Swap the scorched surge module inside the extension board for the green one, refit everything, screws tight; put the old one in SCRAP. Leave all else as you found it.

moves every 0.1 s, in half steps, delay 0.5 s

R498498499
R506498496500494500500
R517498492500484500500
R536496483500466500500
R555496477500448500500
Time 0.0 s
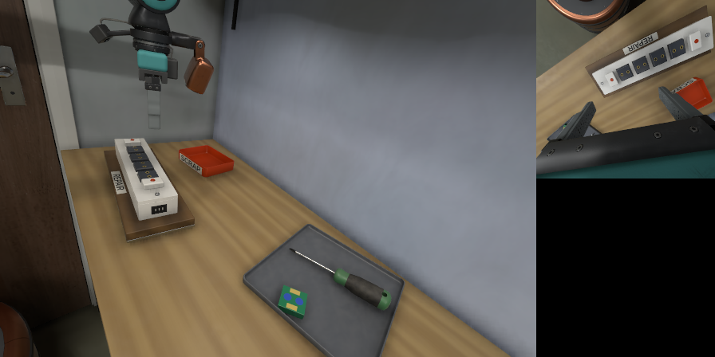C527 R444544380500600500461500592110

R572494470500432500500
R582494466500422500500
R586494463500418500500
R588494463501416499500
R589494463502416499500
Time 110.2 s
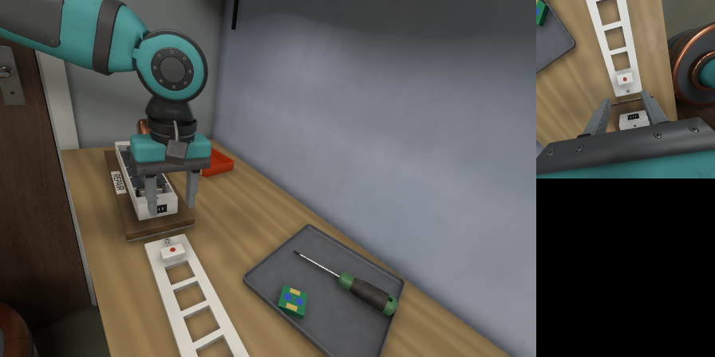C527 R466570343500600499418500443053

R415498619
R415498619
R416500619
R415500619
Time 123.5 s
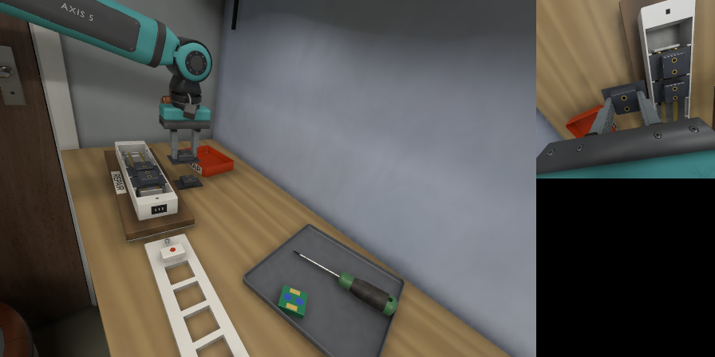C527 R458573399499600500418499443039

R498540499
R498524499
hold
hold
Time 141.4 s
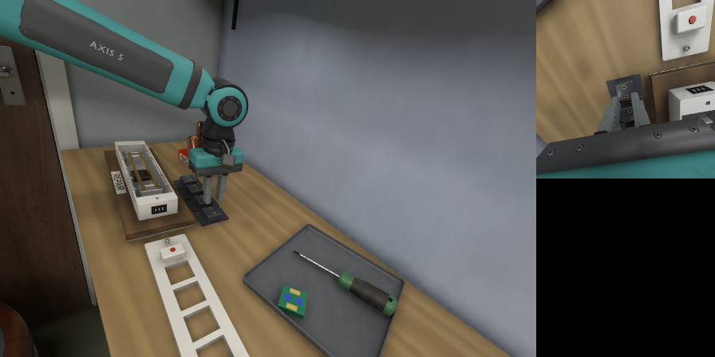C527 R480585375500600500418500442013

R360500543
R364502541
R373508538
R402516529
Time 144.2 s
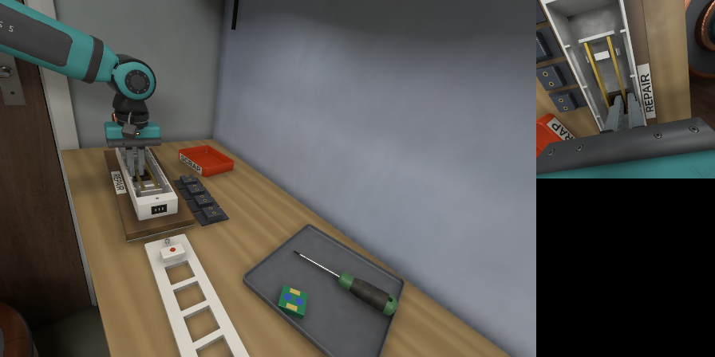C527 R428586391500600500418500443009

hold
hold
hold
hold
R498490499
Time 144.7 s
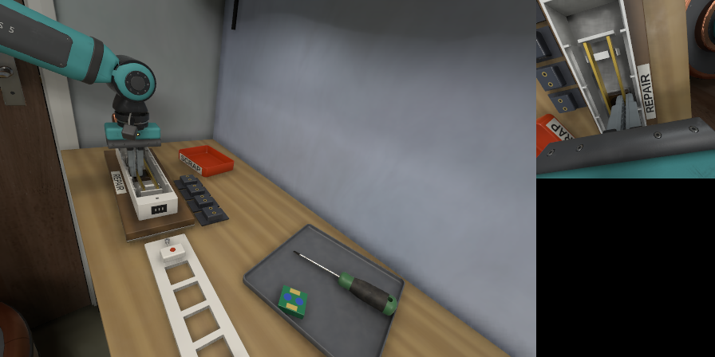C527 R428586391500600500418500443003

R498480499
R498460499
R504444498
R529438501
R559444502
R593464506
R614478508
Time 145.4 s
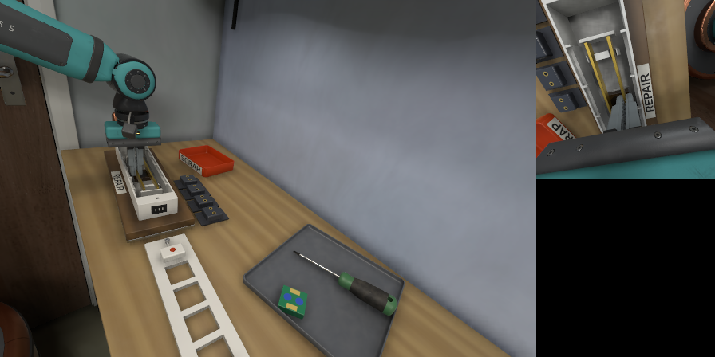C527 R428585391500600500418500443003

R627490510
R630494510
R631498508
R631498508
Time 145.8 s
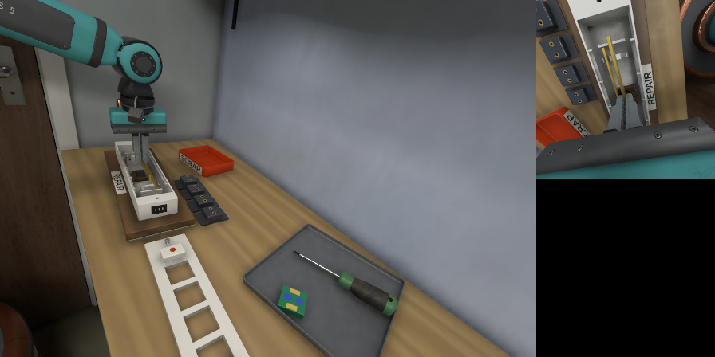C527 R433576391500600500418500443003

R631498508
R630498509
R630506509
R625518509
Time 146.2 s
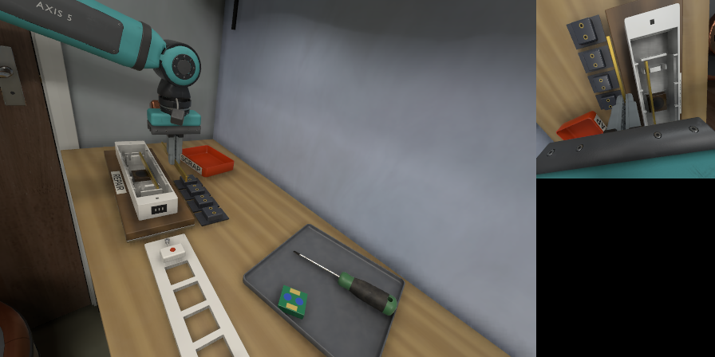C527 R453574393499600500418499443003

R608542506
R584562505
R554576503
R529578500
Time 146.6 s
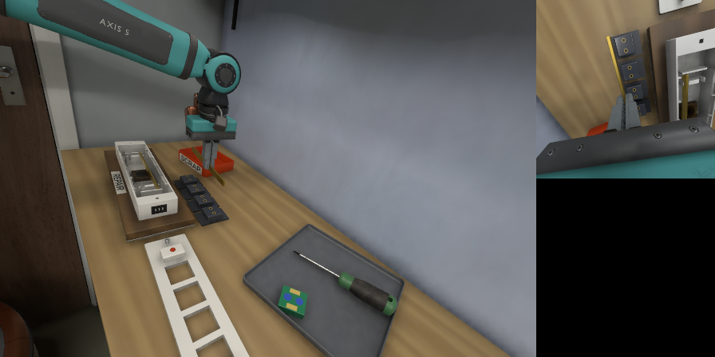C527 R475574395500600500418500443003

R510570500
R501560498
R500544500
R498536499
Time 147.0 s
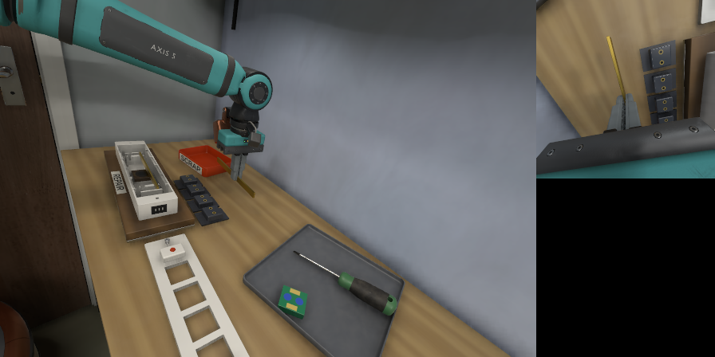C527 R492582396500600500418500443003

R498524499
R498514499
R499506497
hold
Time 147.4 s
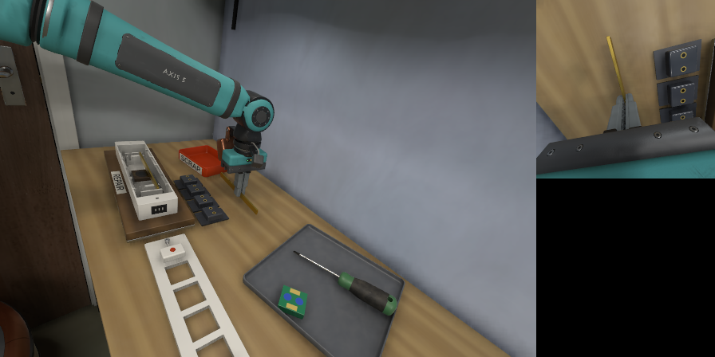C527 R495593396500600500418500443003

hold
hold
hold
R498498499500500500510
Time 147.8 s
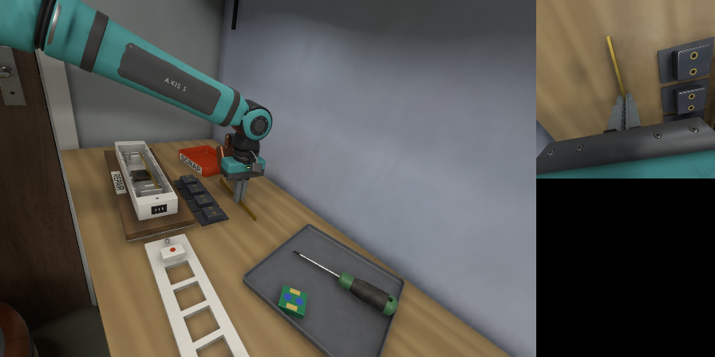C527 R495598396500600500418500443003

R498498499500500500506
hold
R498498499
hold
hold
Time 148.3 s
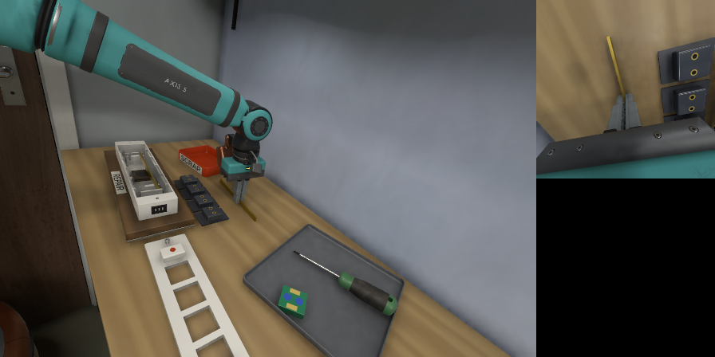C527 R495598396500600500418500443003

R498492499
R498482499
R498466499
R498448499
R494424498
R482404497
R451396497
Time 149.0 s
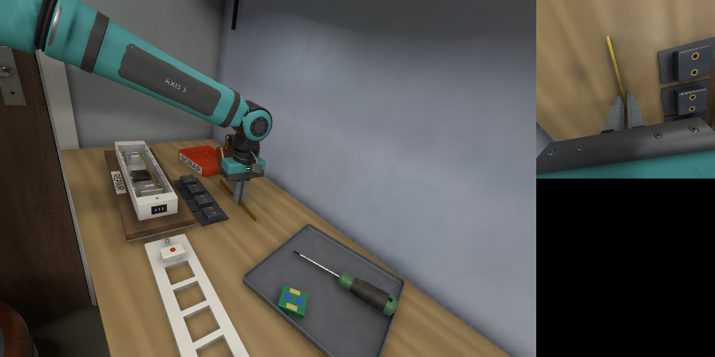C527 R495598396500600500418500443008

R419402497
R386430496
R364458496
R355482495
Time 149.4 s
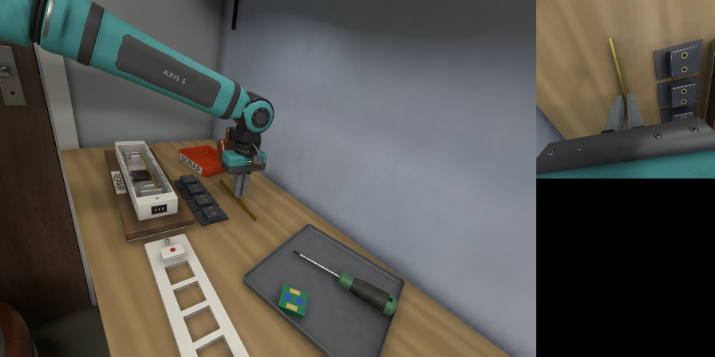C527 R495593396500600500418500443008

R351494497
R350498496
R350500496
R355502495
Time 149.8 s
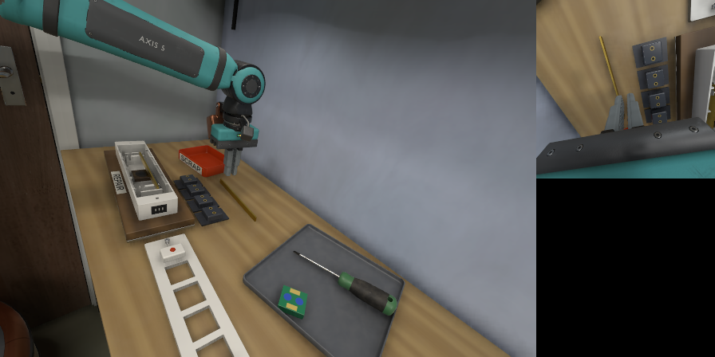C527 R484576396500600500418500443008

R365506494
R396516496
R427520496
R462518498
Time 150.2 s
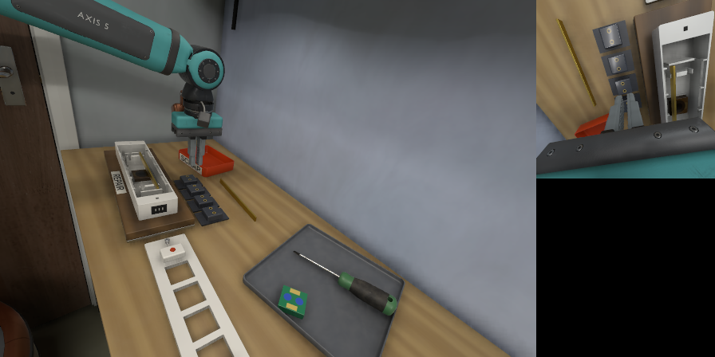C527 R461574396501600500418500443008

hold
hold
hold
hold
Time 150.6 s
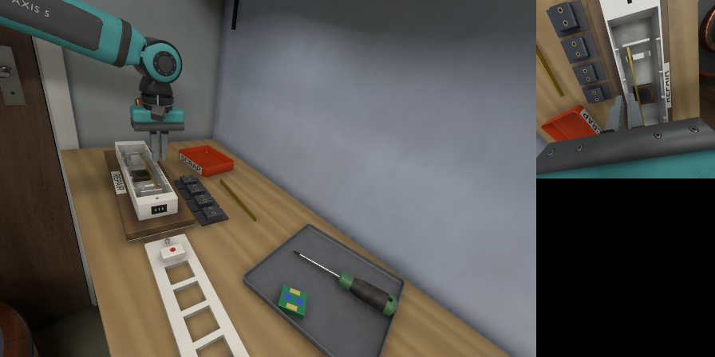C527 R438575395501600500418500443008

hold
hold
hold
R499510497
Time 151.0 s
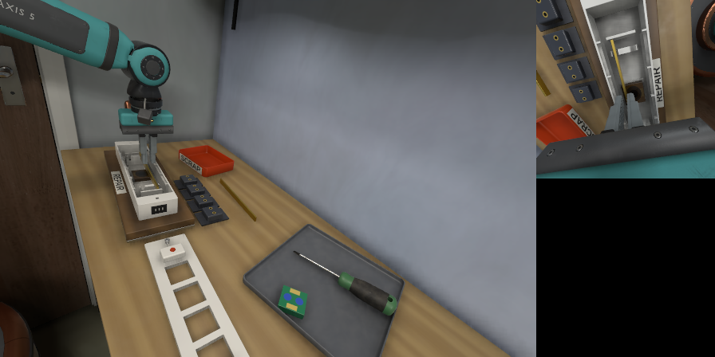C527 R434578395500600500418500443008

R499520497
R499528497
R498528499
R498526499
R498522499
R499518497
R499512497
hold
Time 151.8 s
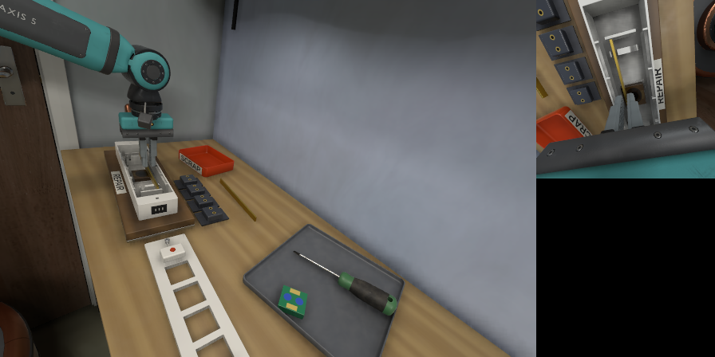C527 R434581395500600500418500443008

hold
R498498499
hold
hold
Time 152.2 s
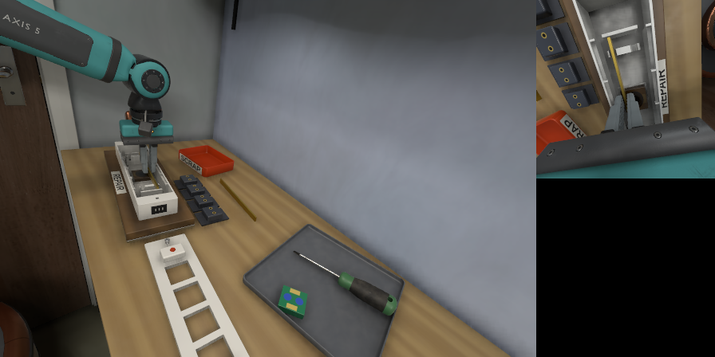C527 R434585395500600500418500443008

R498498499501500498492
hold
hold
hold
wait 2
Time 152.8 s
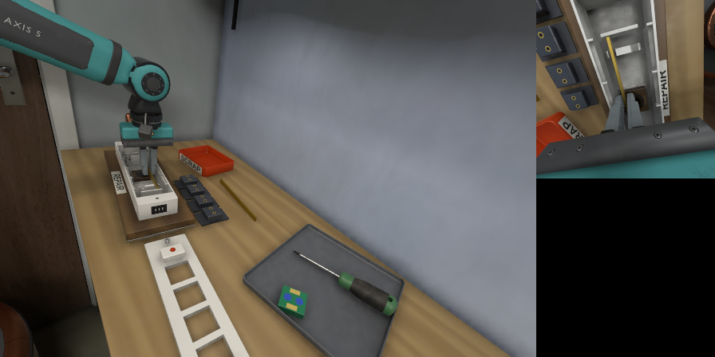C527 R434586395500600500418500443008

R498490499
R498480499
R498462499
R504444498
R527438497
R558444494
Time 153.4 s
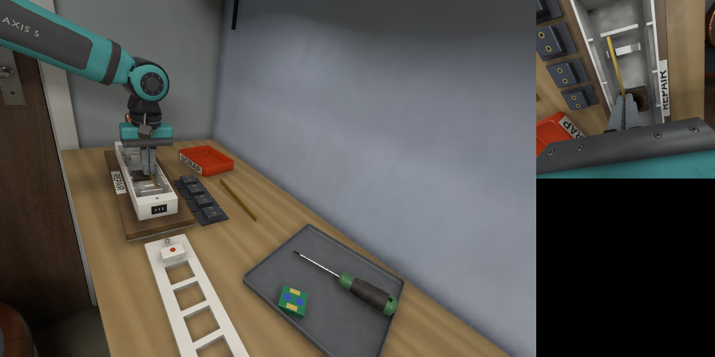C527 R434586395501600500418501443003

R591460492
R612478493
R623488491
R628496491
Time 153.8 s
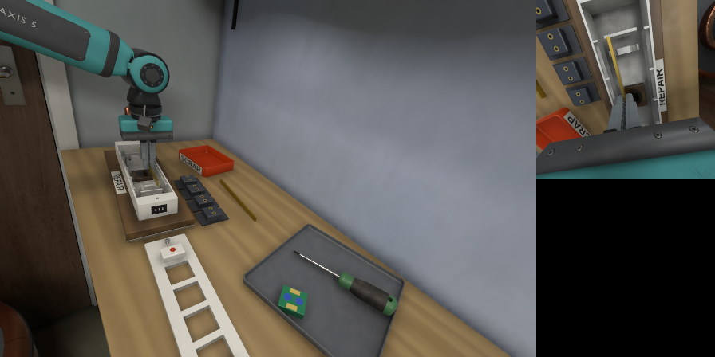C527 R434580395501600500418501443003

R628496491500500500500
R628498491
R628508491
R622520492
